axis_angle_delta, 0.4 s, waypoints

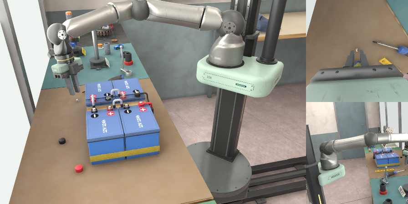R 549 -411 825, -1 16 -99, -100 -6 0, 17. Camera 1133 392 1312, -70 -51 -50, -58 81 -1

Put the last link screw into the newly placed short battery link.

position: 0.2 0.1 -3.2; rotation: -0.95 0.23 -0.22 0.3
